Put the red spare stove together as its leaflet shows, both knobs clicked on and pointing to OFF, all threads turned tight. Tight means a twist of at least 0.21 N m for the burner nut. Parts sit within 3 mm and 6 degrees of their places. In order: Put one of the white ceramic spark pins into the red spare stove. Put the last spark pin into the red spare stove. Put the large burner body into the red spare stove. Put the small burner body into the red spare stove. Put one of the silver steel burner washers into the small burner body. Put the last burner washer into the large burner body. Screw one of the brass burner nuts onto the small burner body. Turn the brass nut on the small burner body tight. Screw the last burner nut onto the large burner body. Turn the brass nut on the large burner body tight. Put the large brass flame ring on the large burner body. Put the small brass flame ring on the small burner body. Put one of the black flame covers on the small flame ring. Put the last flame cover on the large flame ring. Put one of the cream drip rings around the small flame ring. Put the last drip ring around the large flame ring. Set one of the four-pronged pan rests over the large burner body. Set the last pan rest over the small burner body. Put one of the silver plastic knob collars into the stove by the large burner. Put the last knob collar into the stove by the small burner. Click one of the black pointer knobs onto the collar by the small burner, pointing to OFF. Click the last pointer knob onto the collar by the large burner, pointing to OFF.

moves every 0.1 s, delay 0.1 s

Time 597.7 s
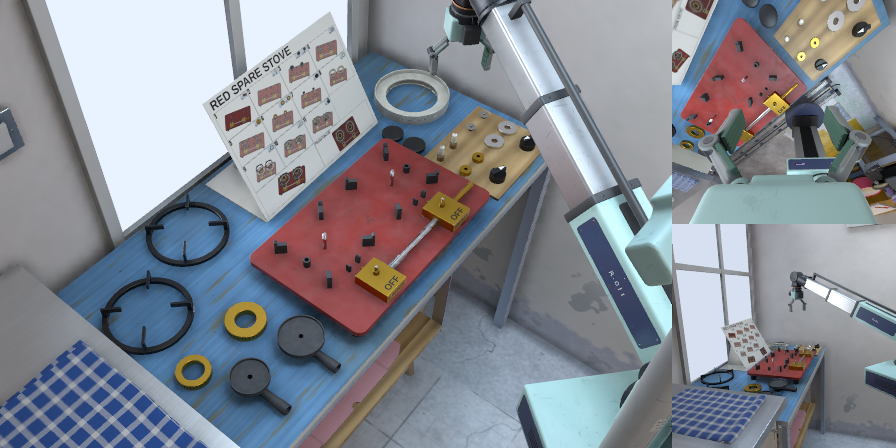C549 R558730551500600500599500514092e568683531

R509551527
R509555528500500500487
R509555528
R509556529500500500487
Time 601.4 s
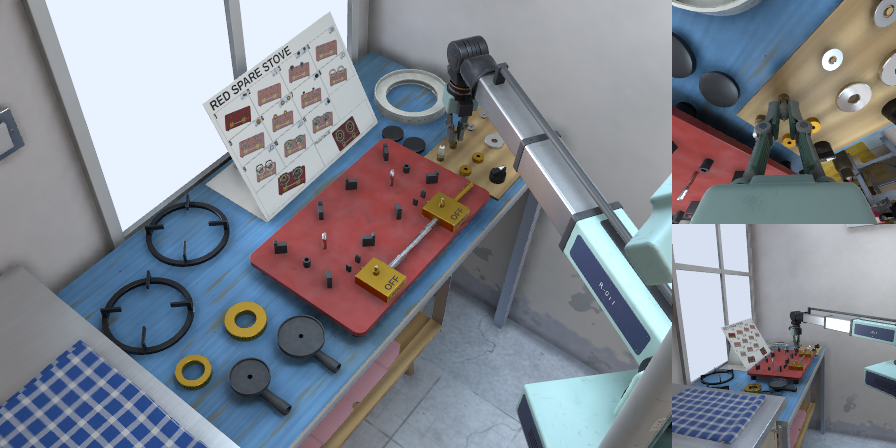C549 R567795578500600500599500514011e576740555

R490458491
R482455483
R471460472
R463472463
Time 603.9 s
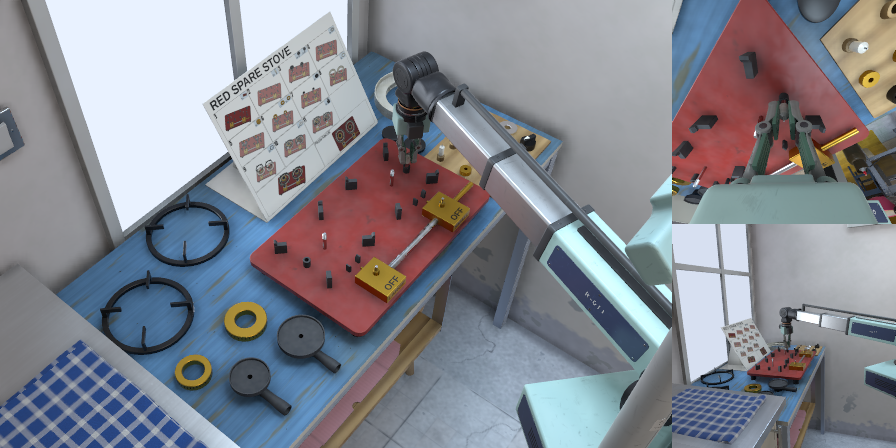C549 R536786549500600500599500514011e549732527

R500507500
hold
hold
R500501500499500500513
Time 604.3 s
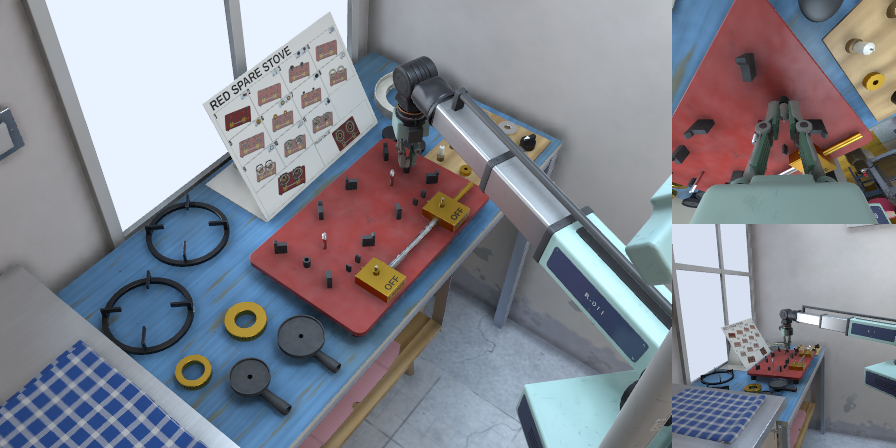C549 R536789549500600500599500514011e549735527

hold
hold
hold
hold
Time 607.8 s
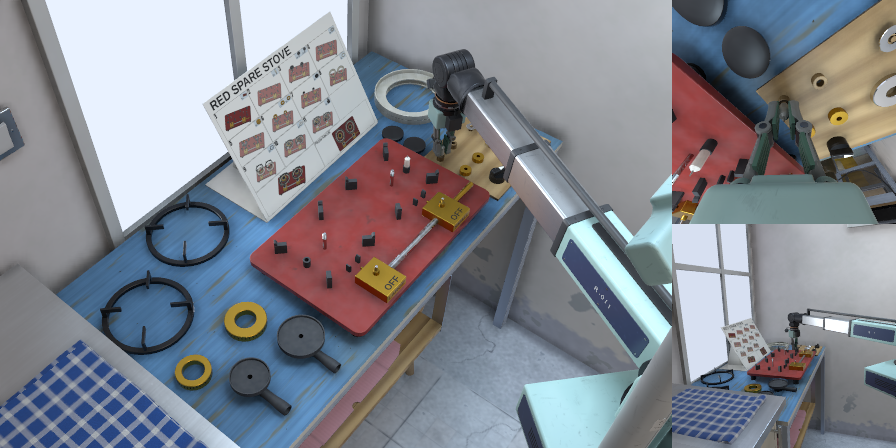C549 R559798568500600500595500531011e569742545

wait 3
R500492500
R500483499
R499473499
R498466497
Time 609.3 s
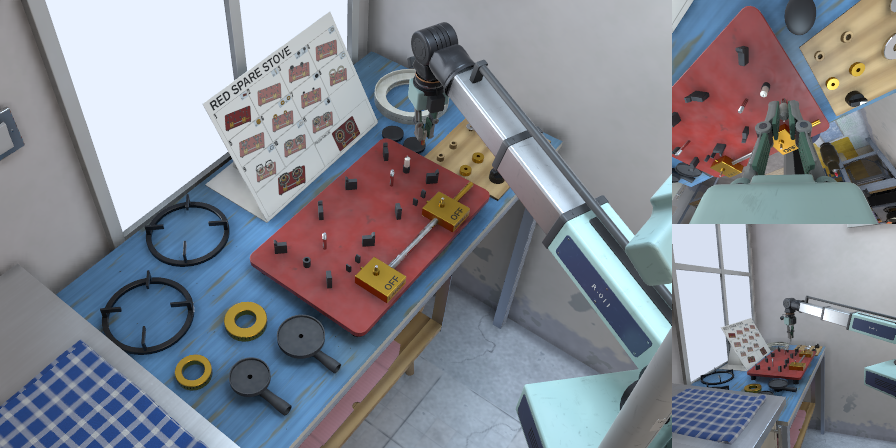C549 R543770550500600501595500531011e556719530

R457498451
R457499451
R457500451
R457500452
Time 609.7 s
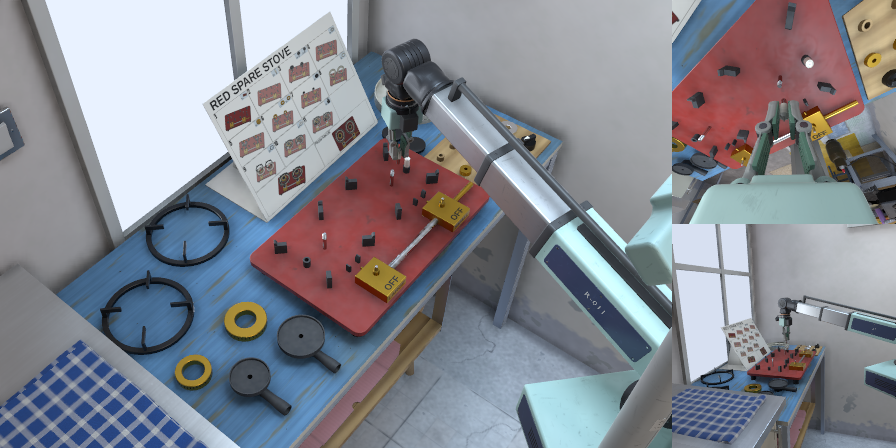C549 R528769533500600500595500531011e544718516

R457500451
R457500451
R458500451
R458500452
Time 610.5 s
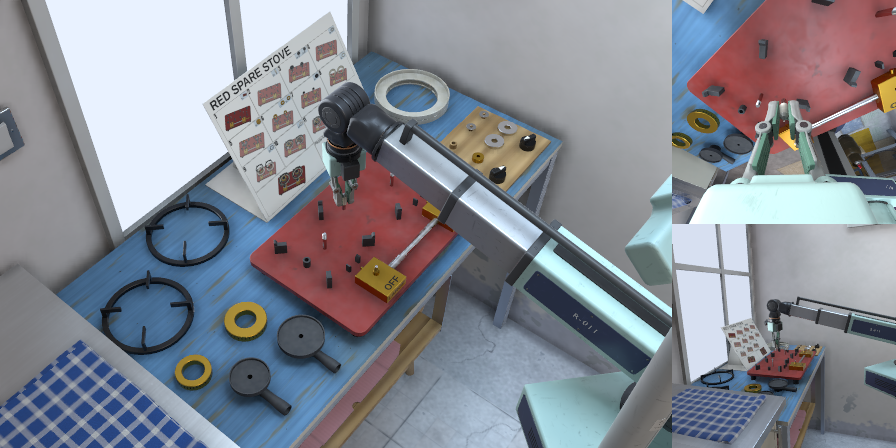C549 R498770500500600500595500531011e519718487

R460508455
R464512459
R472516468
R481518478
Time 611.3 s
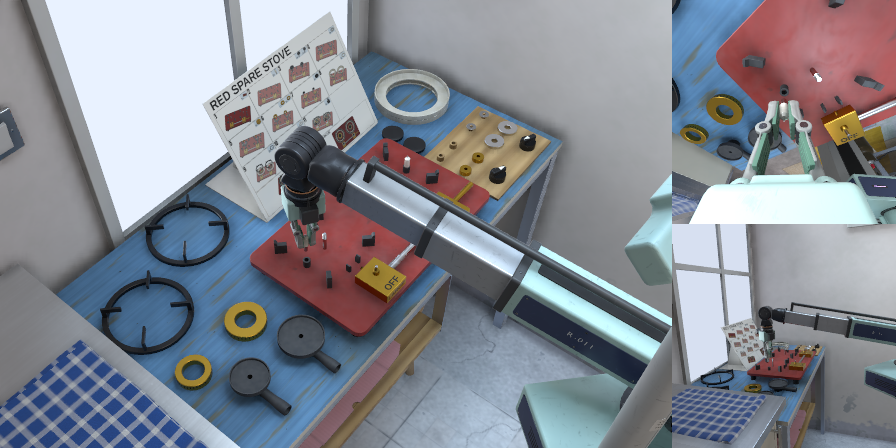C549 R481777481500600500595500531011e502724469

R501508500
R501516499
R501520499
R500518499
R500514500
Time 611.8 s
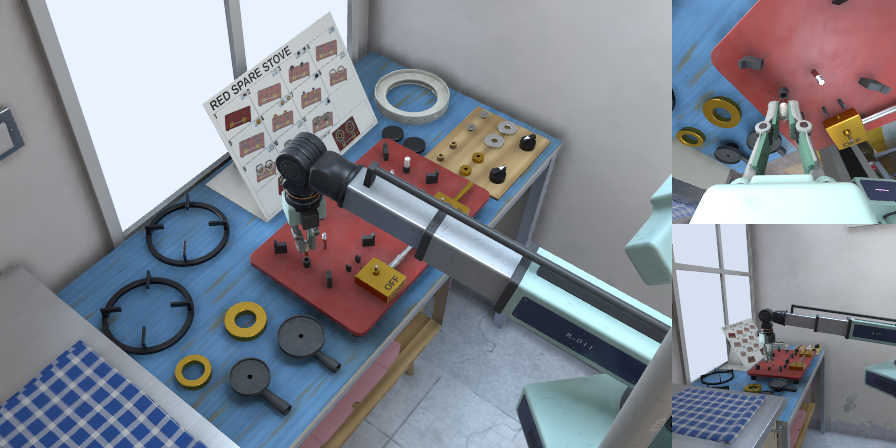C549 R481781481500600500595500531011e503728469

R500511500
R500509500
R500509500
R500510500
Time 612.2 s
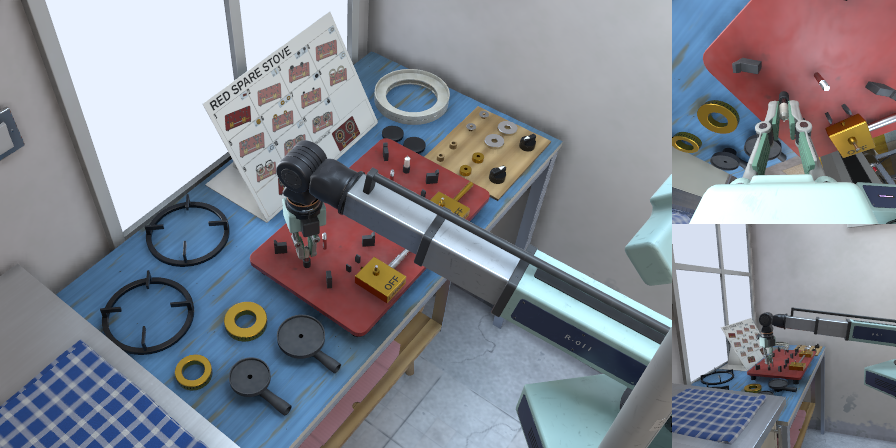C549 R481785481500600500595500531011e503732469

R500510500
R500507500
hold
hold
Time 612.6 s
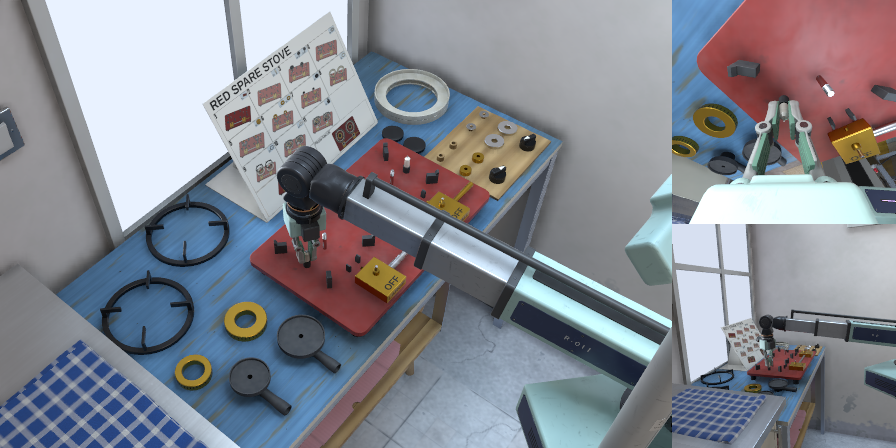C549 R481789481500600500595500531011e503735468

R500501500500500500513
hold
hold
hold
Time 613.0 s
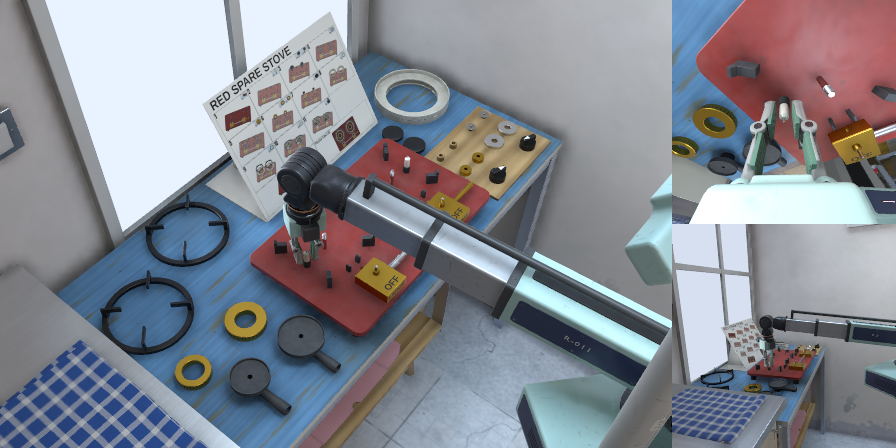C549 R481789481500600500595500531024e503735468

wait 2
R500489500
R500479499500498500505
R500472494500491500500
R500474488500481500515
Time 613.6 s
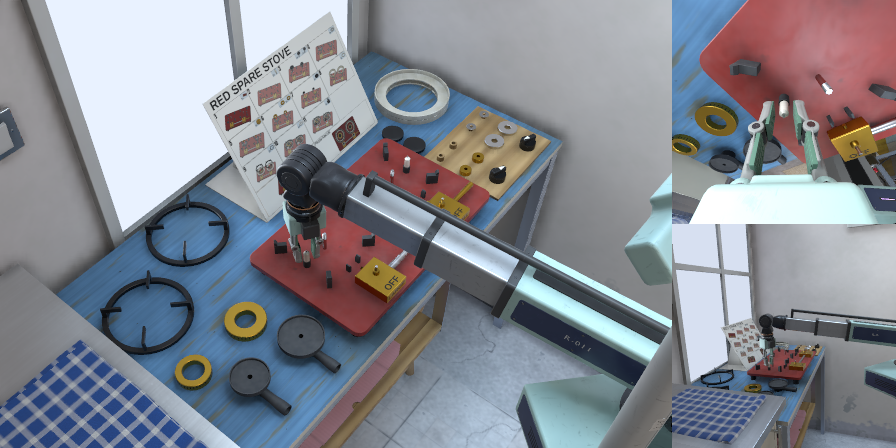C549 R481786481500600500595500531024e503732468

R499481479500469500500
R499489473500460500510
R499495469500454500500
R499498468500452500510
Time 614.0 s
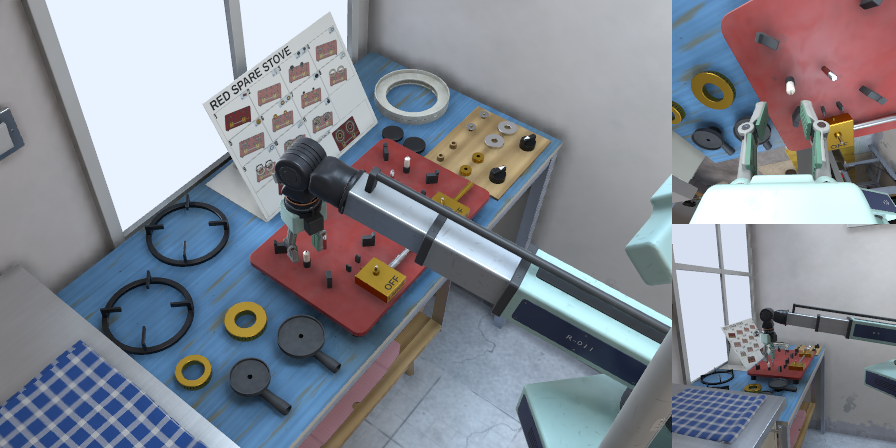C549 R481779475500600500581500559048e503726463

R499500468500452500500
R499500468500452500511
R499500469500452500500
R499500468500452500510
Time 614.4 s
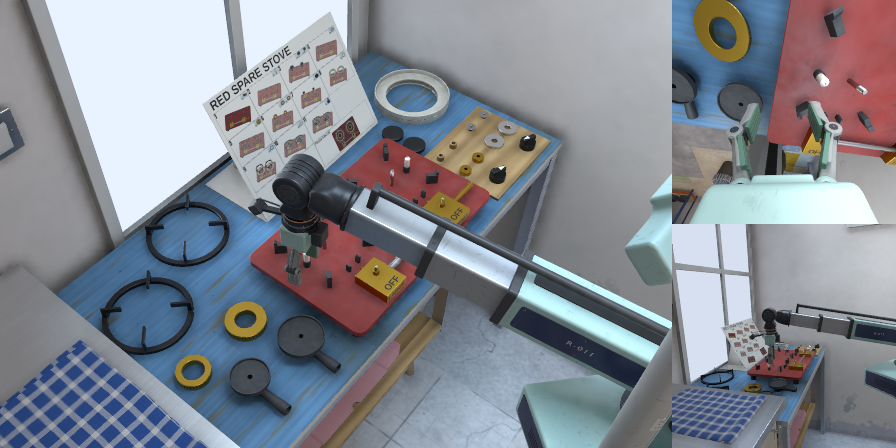C549 R481778464500600500536500593068e503726453

R498500468500452500500
R498501468500452500510
R499502469500452500500
R499506469500453500508
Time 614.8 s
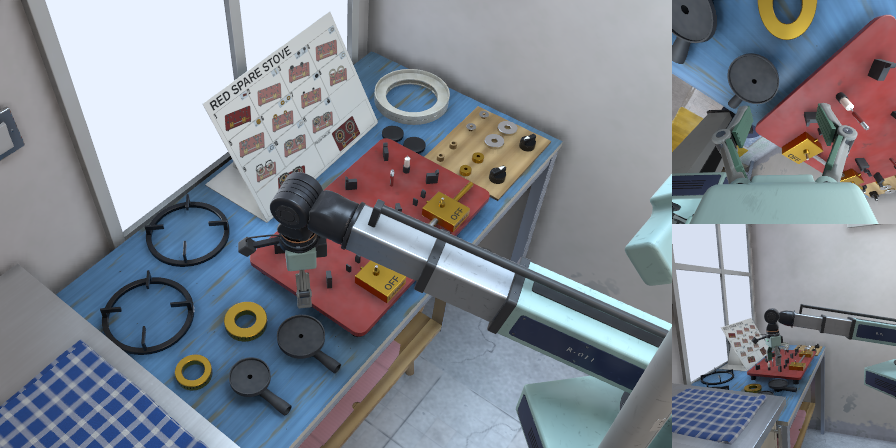C549 R480778453500600500480500598087e503726444

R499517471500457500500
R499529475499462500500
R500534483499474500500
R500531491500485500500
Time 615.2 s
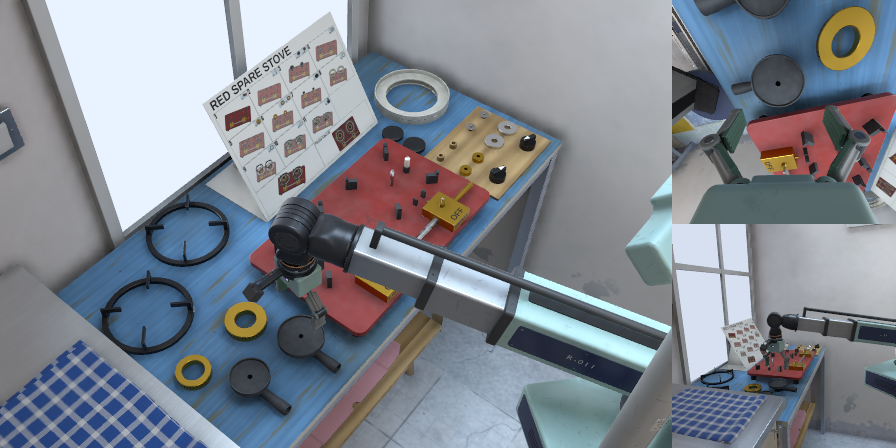C549 R480783443500600500433500574095e503730435

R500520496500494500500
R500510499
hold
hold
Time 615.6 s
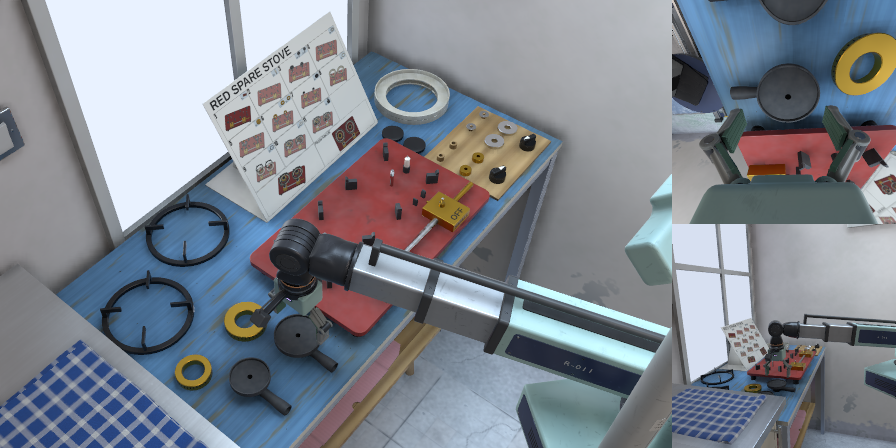C549 R480791441500600500424500565095e503737433

R500500500
hold
R495500501500499500500
R488500503500498500500
R481500505500497500500
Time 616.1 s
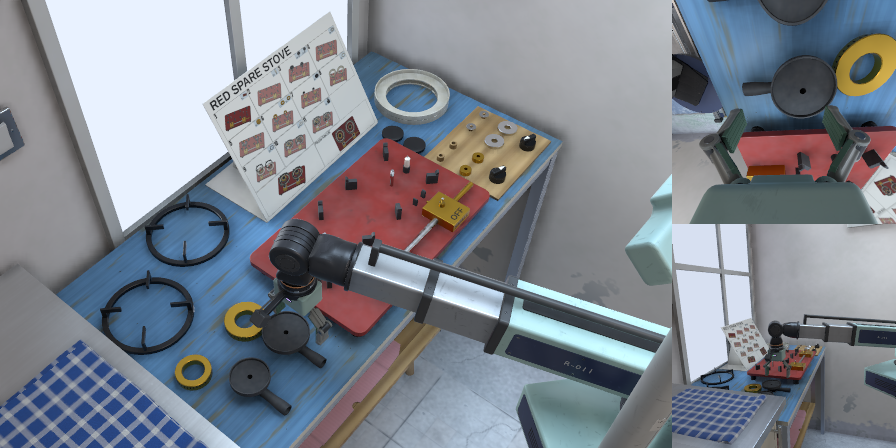C549 R479791441500600500424500564095e503737433

R479500506
R483500505500498500500
R490500503
hold
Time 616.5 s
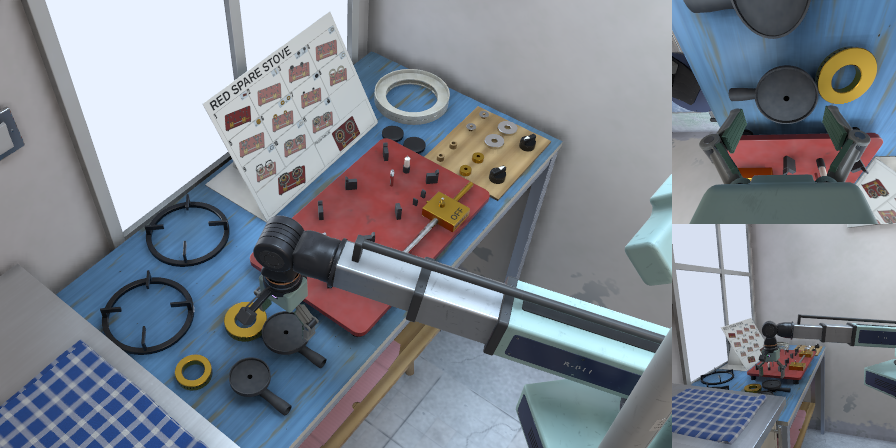C549 R472791443500600500422500562095e496737435

hold
hold
R500508500
R500516500
R500522500
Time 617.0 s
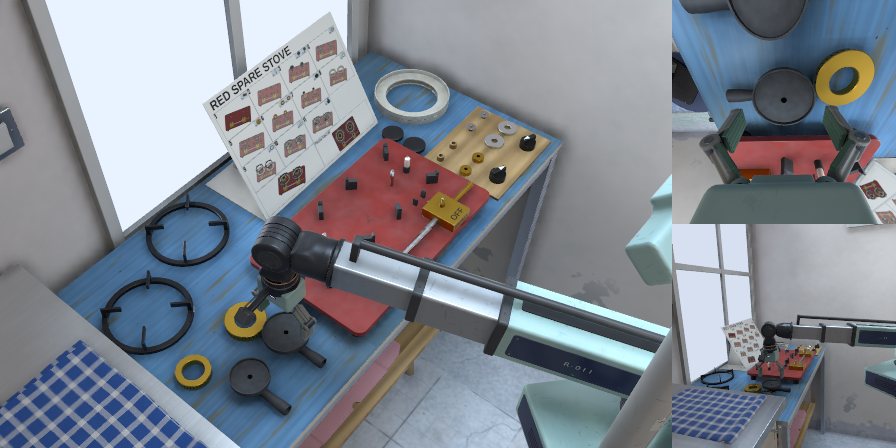C549 R472793443500600500422500562095e496738435

R500524500
R501522500
R500518500
R500512500
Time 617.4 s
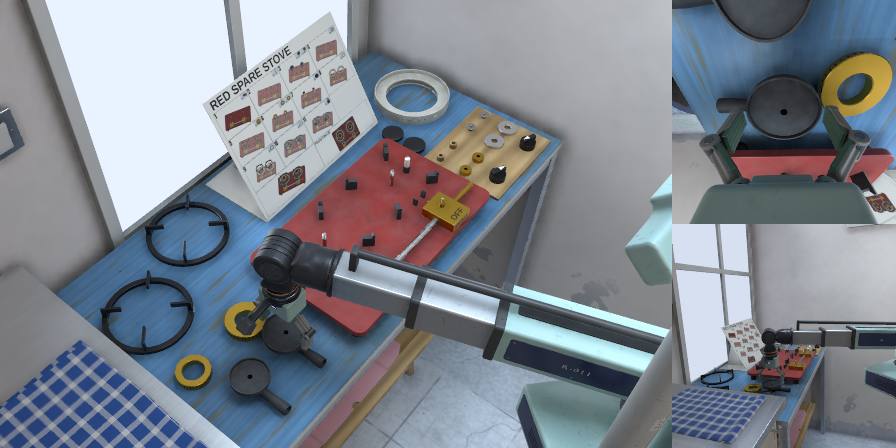C549 R472801443500600500422500562095e496744435

hold
hold
hold
R500500500500500500460
R500500500500500500460
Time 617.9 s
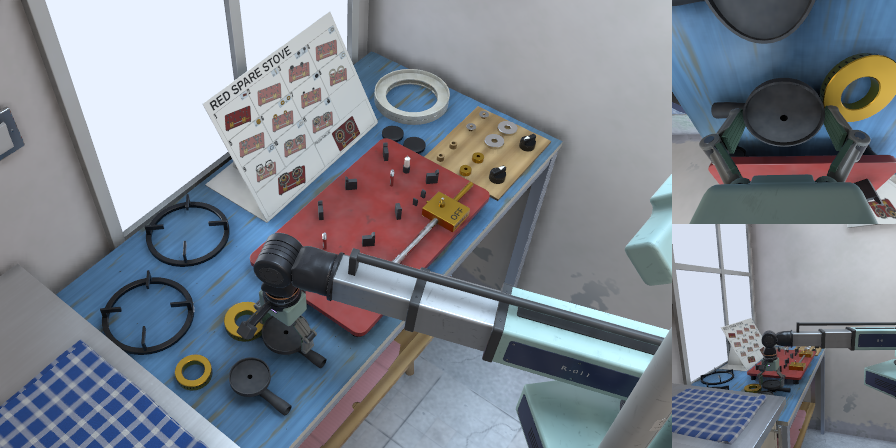C549 R472803443500600500422500562095e496747435

R500500500500500500460
R500500500500500500490
R500500500500500500490
R500500500500500500490
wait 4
R500490500
R500479501
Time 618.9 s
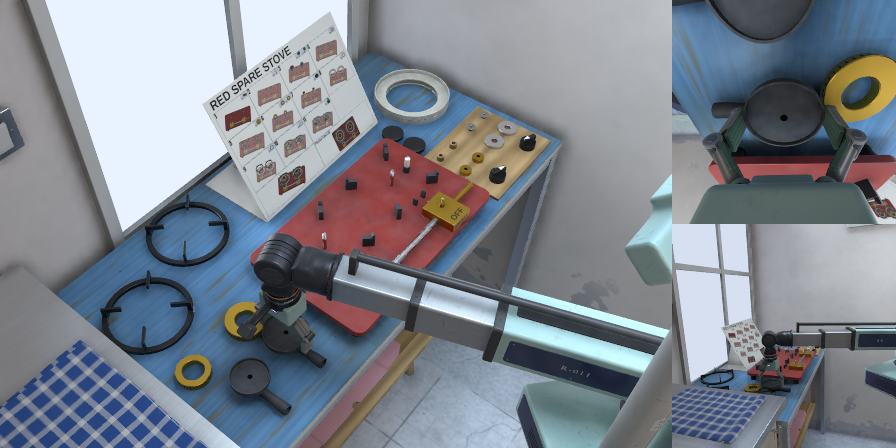C549 R472803443500600500422500562092e496747435

R501462502
R503448505
R505443514
R509444523
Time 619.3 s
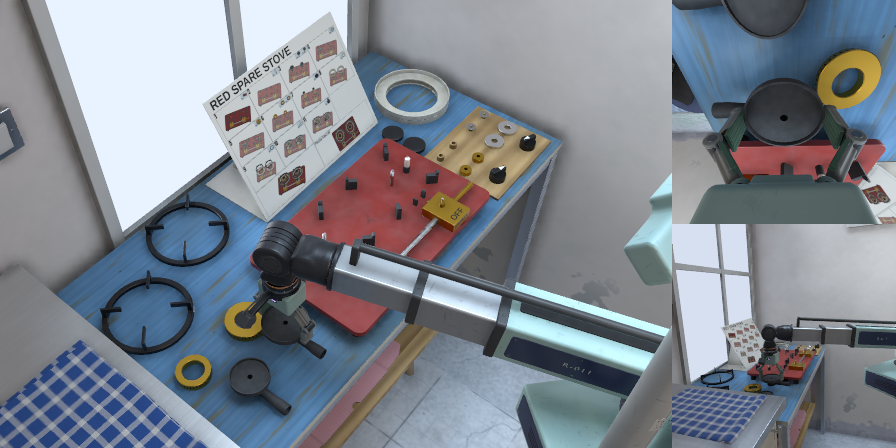C549 R472793443500600500422500562092e496738436

R513453536
R517464545
R519477554500501500500
R521487558
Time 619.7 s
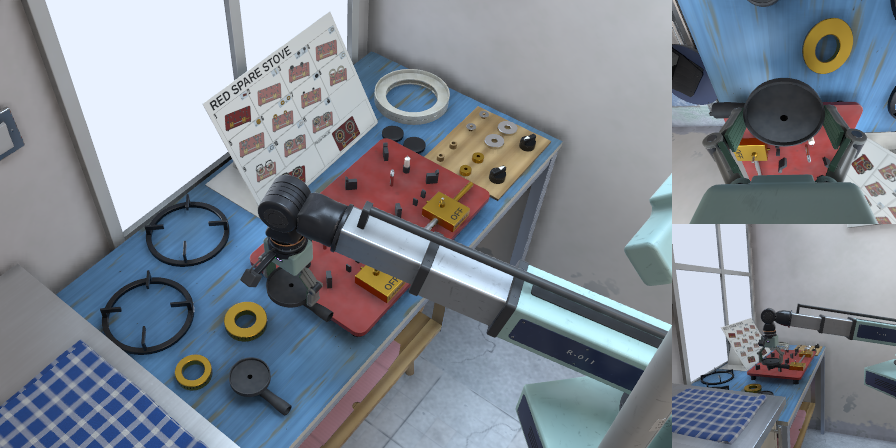C549 R476776454500600500422500562092e499724445

R522494559
R522497559
R521500557
R519501554500501499500
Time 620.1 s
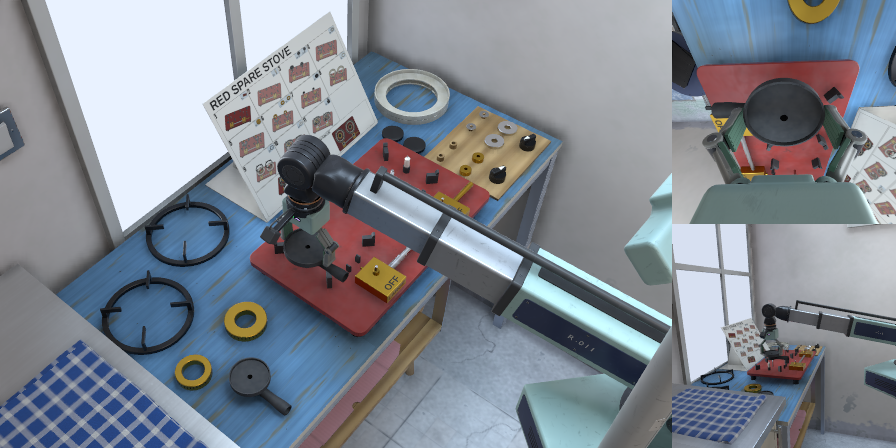C549 R484773474500600500422500563092e505721462

R516504544
R512505532
R507504518
hold
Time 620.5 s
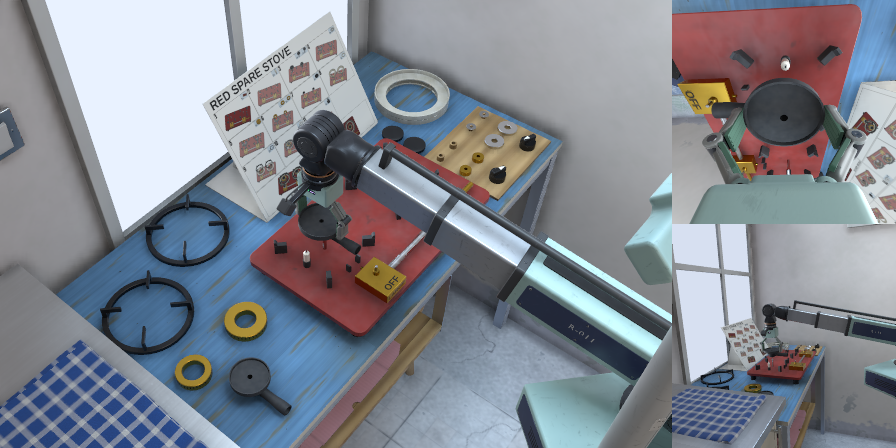C549 R489775489500600499422501563092e510723476

hold
hold
R500505499
R501512499
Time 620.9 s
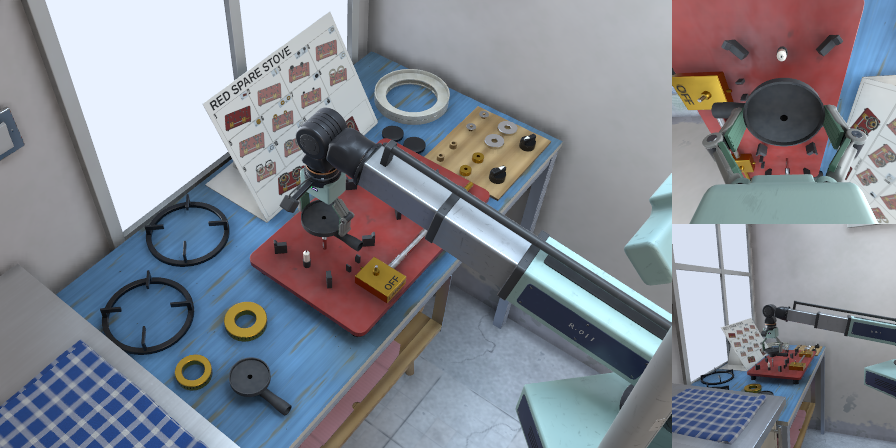C549 R490776492500600500423500563092e510723478

R501514499
R500511499
R500508499
R500509500
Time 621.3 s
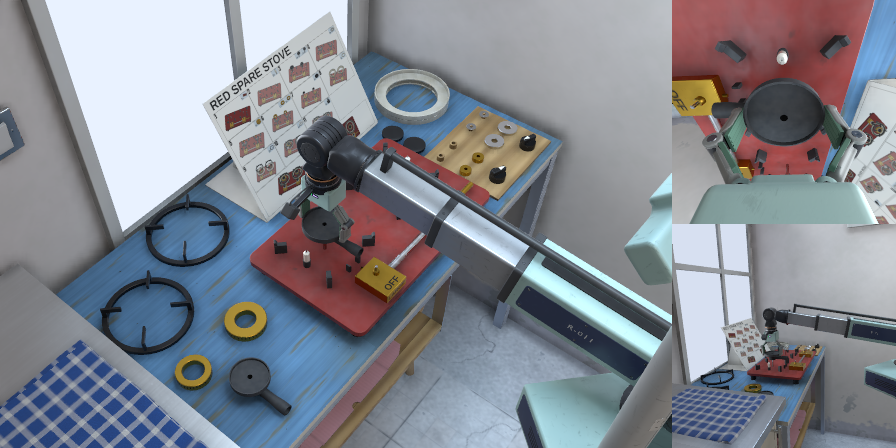C549 R490781492500600500423500563092e510727478

R500510500
R501511500
R500510500
R501510500
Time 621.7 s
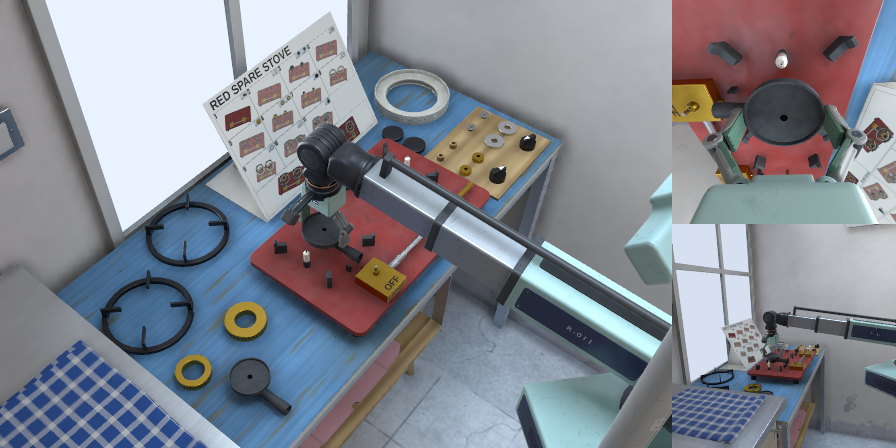C549 R490785492500600500423500563092e510731478

R500510500
R500510499
R500510499
R500510500
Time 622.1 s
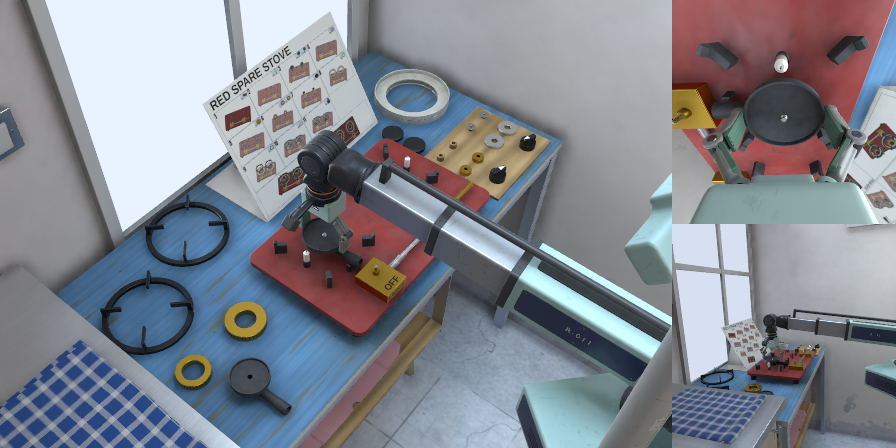C549 R490789492500600500423500563092e511735478

R501506500
hold
hold
hold
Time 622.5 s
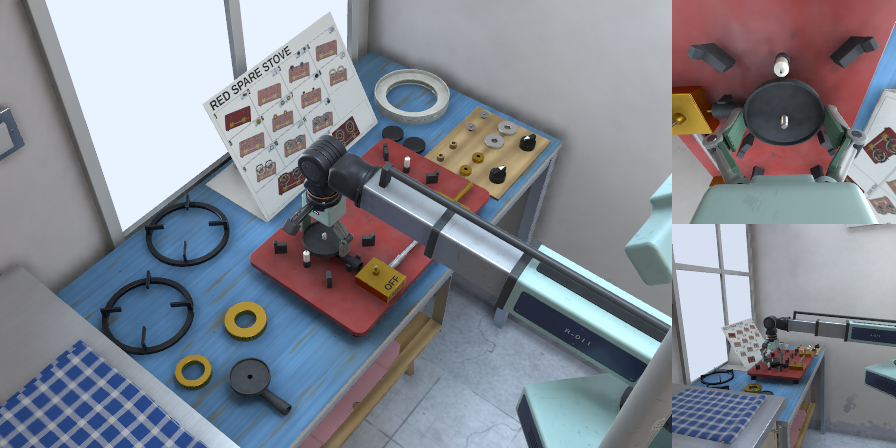C549 R490791492500600500423500563092e511737478

R500501500500500500510
hold
hold
hold
hold
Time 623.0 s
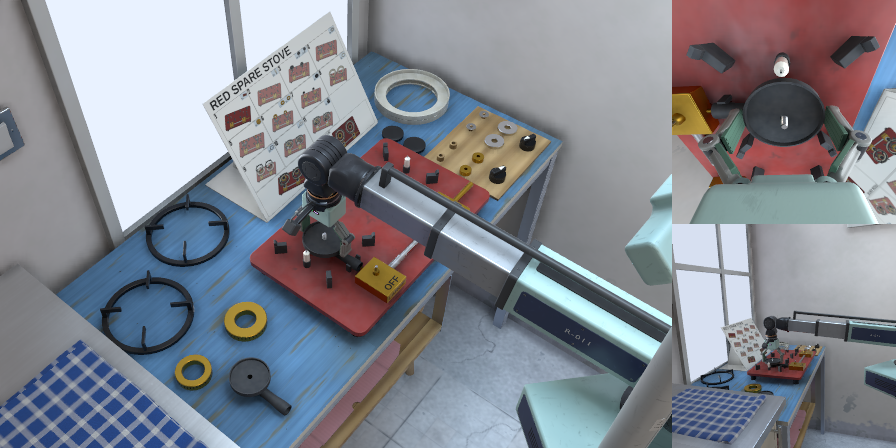C549 R490792492500600500423500563096e511737478

hold
R499490498
R497481493
R490479478
R483484461
R477491449
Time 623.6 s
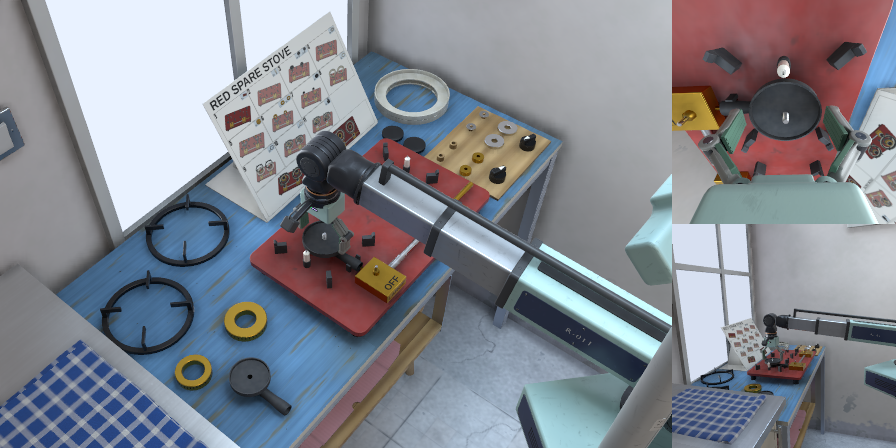C549 R489787489500600500423500563096e510733475

R474494443500500500497
R473496441
R473498440500500500496
R473499440
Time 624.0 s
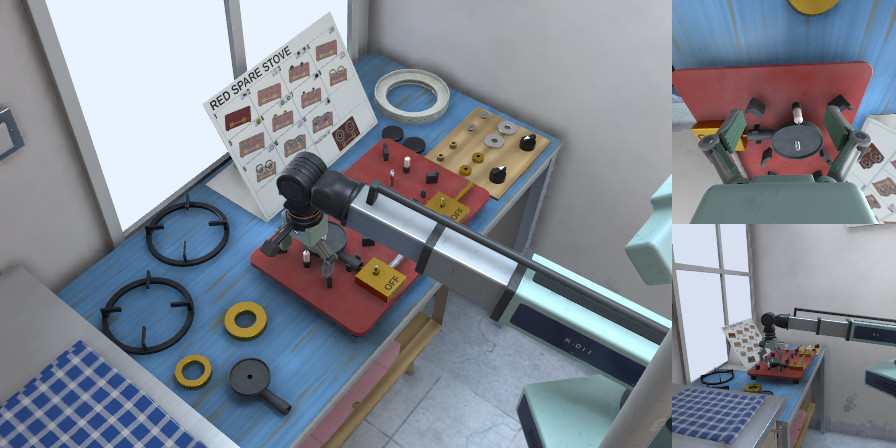C549 R481784471500600500423500563096e502731459

R473500440
R473500440
R473501441
R474502442
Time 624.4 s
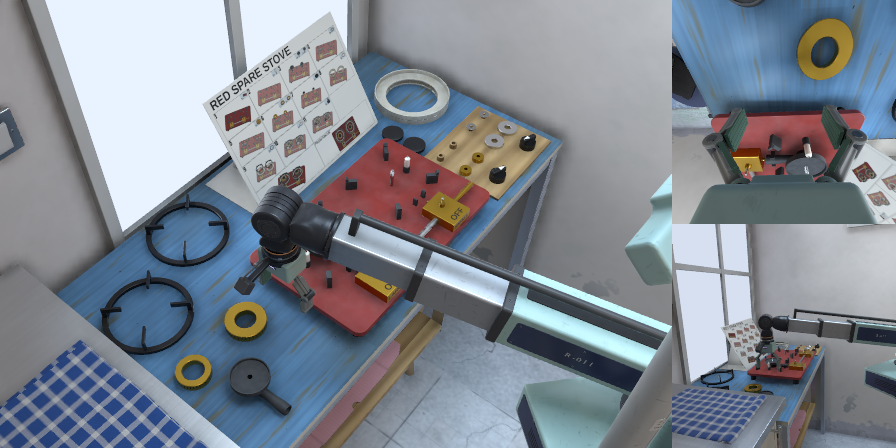C549 R471784450500600501423500563092e494731442

R474504443499500500497
R475507444
R477510448
R482514459
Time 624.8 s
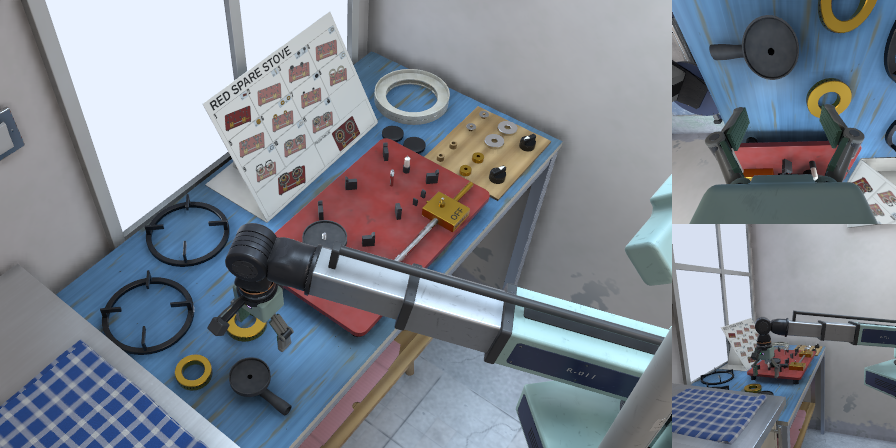C549 R462785431501600500423500563089e486732425

R487516472500500501500
R493512485
R497506493
hold
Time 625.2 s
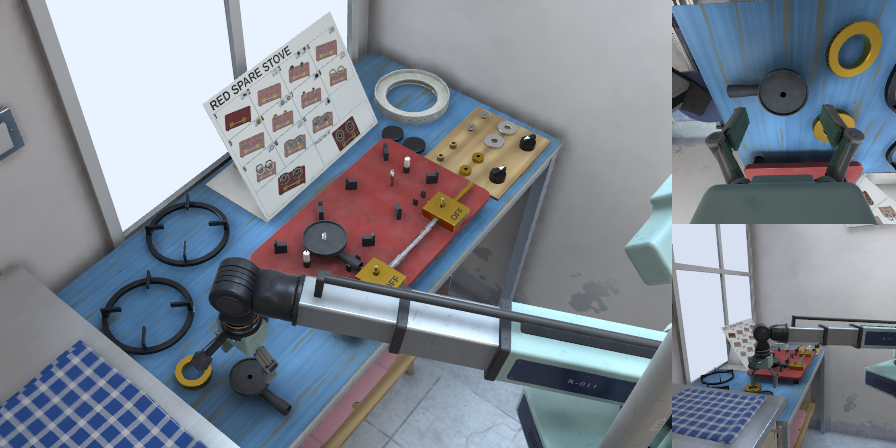C549 R457790419500600500423500563089e481736415

hold
R500508500
R500515501
R500521501
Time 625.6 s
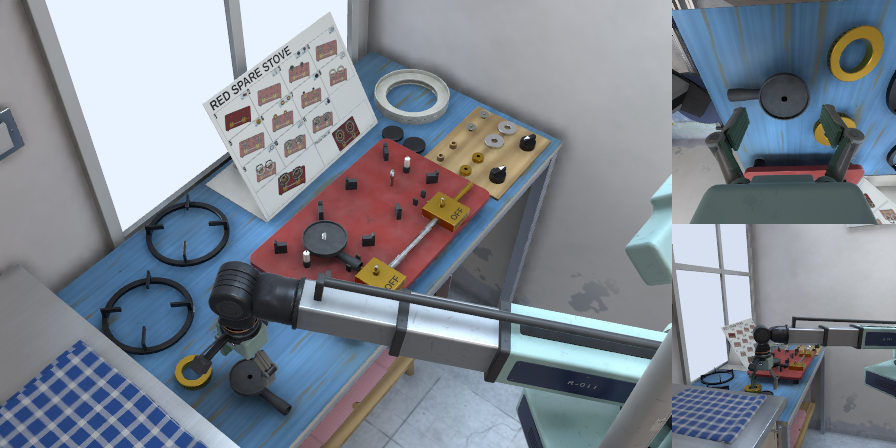C549 R457792419500600500423500563089e481737415

R500522501500499500500
R500521500
R500517500
R500511500
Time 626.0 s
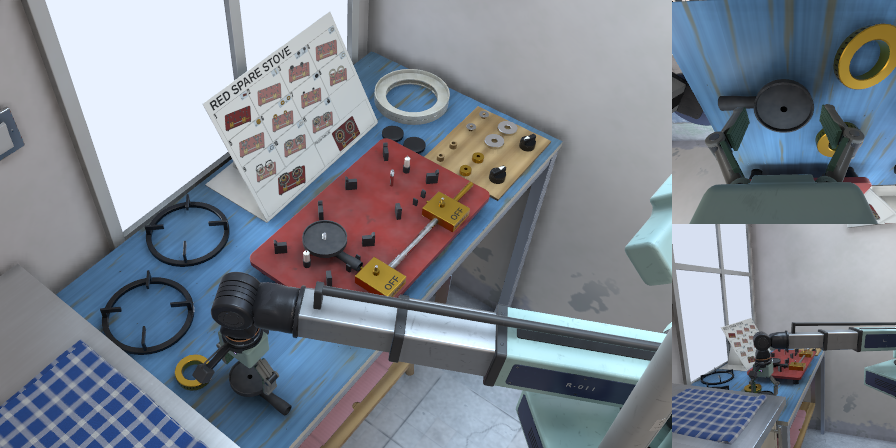C549 R456799419500600500422500563089e481743415

hold
hold
R500500500500500500460
R500500500500500500460
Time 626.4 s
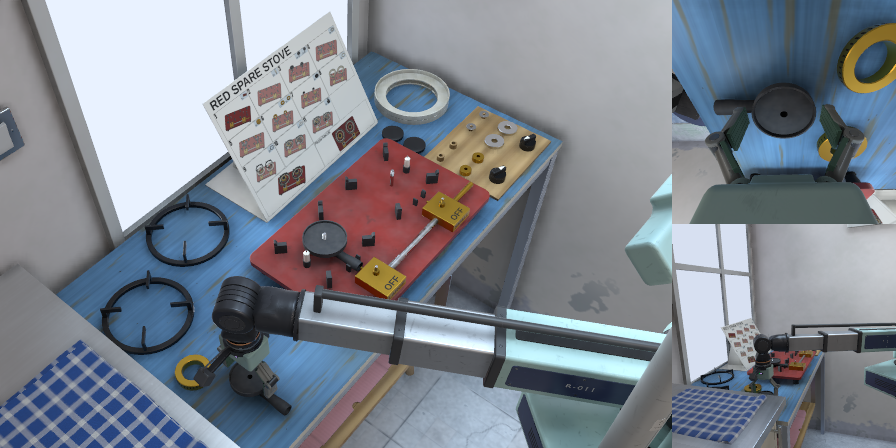C549 R457801419500600500422500563089e481745415

R500500500500500500460
R500500500500500500460
R500500500500500500490
R500500500500500500490
R500500500500500500490
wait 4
R500490500
R500478501
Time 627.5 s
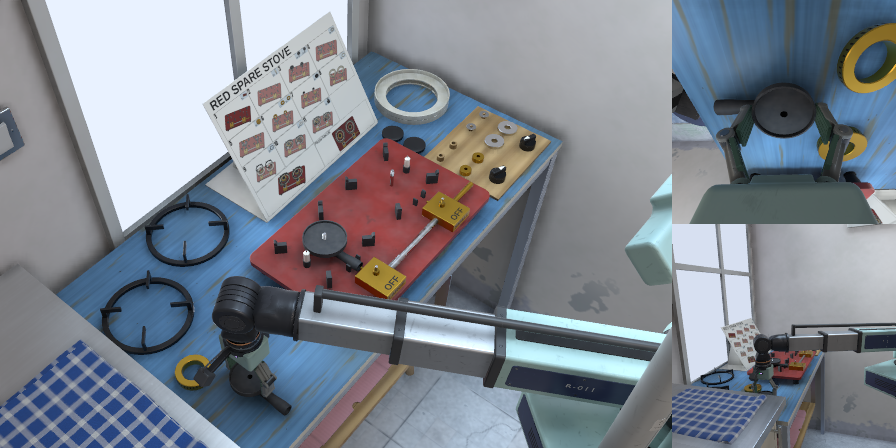C549 R457801419500600500422500563076e481745415

R503461505
R507449510
R512445520
R518447530
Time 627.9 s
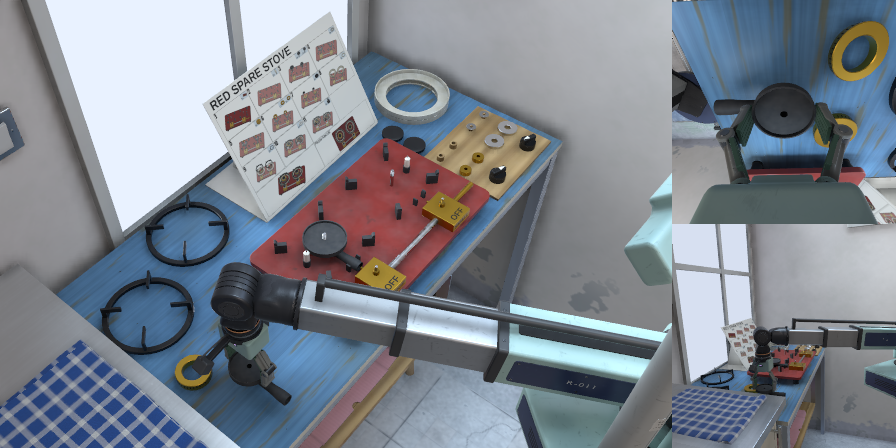C549 R457791420500600500422499563076e482736416

R524457540
R528467548
R531478552
R532486555
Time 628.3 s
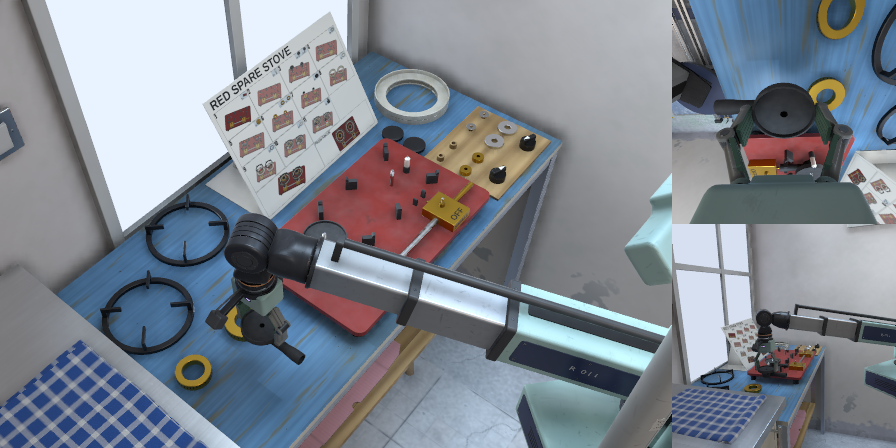C549 R465775433500600500422500563076e489723427

R533491556
R534495557
R534498557
R534499557
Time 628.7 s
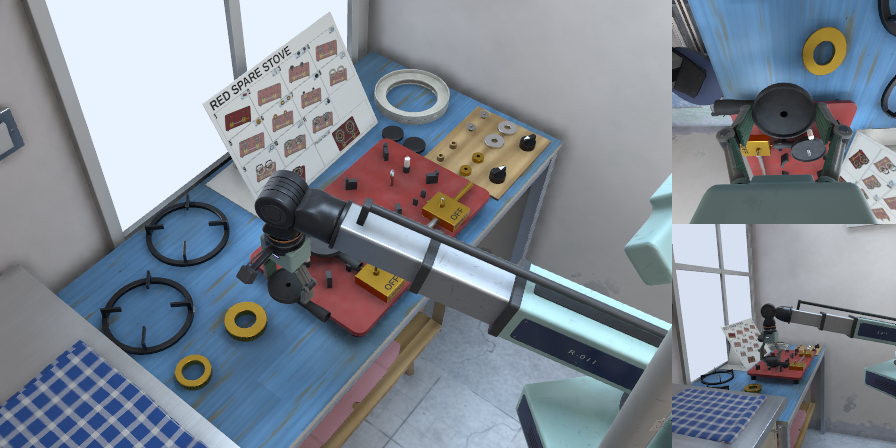C549 R476772452499600500422500563076e499720443

R534499557
R534498557
R534498557
R534498557
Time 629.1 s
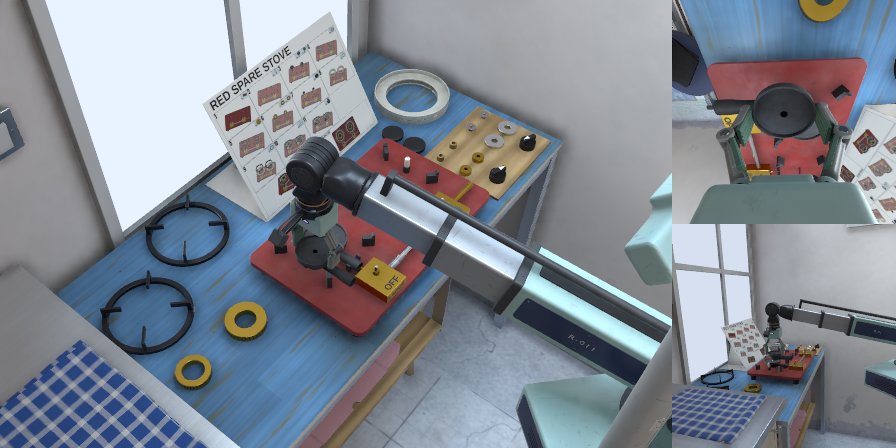C549 R488772471499600500422500563076e509720460

R534499557
R534499557
R533499557
R533498557
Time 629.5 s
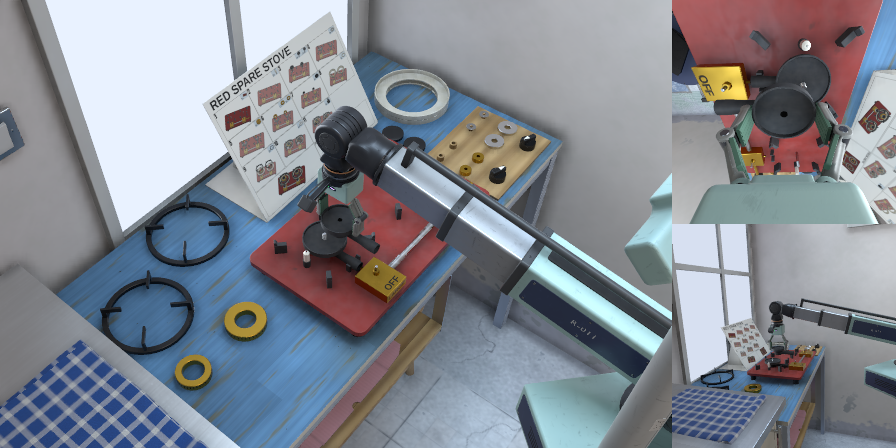C549 R500772491499600500422500563076e520720476

R533498557
R534499556
R534499556
R533500555
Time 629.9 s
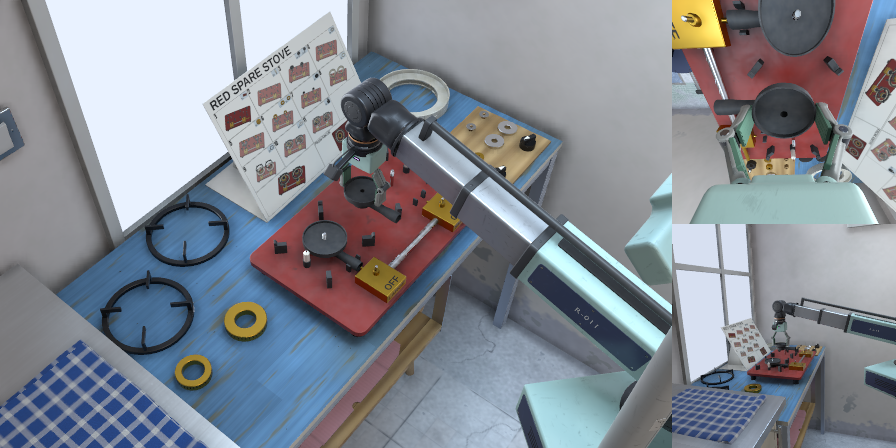C549 R511772511499600500422500563076e529720493

R532500553
R530502550
R525503542
R518505532
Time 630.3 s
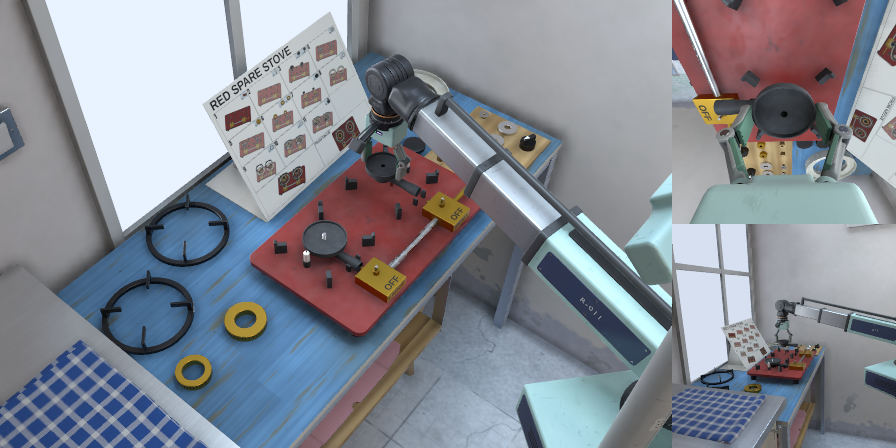C549 R523772529499600500422500563076e538721510

R510503518
R505501508
R502499502500501500500
hold
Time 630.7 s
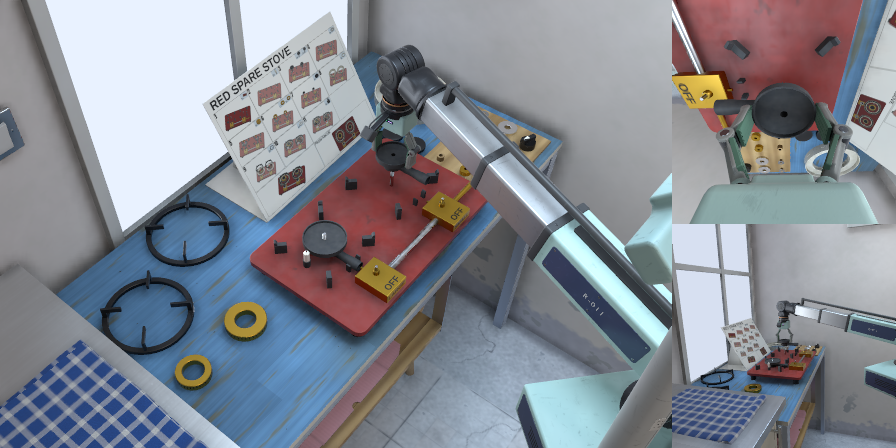C549 R527774537500600500422500563076e542722517

hold
hold
R500506499500500499500
R500512499
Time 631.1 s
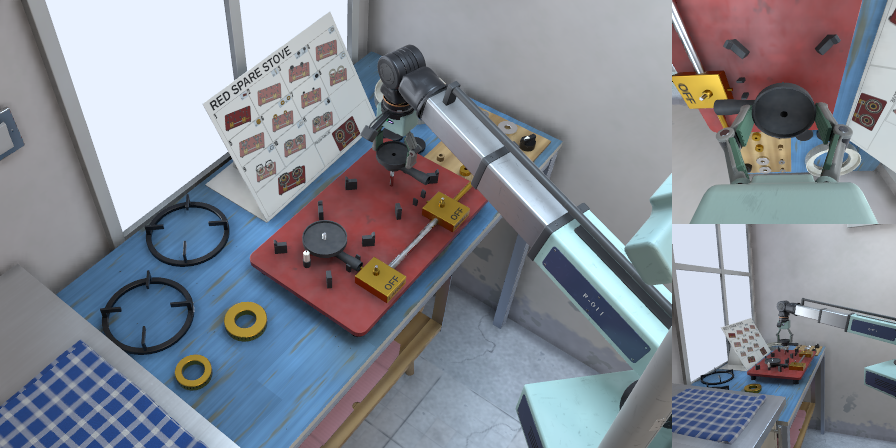C549 R528774538499600500423499563076e542722517

R500514499
R500511500
R500509500
R500510500
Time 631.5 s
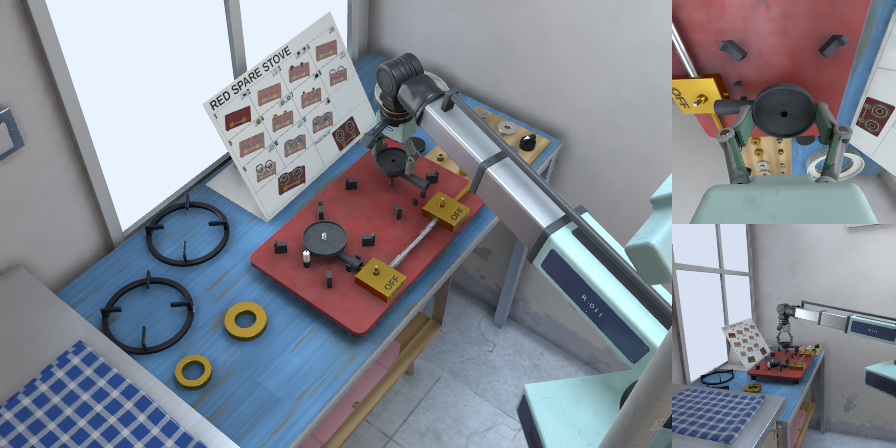C549 R528779537500600500423500563076e542726517

R500511500
R500511500
R500510500
R500510499
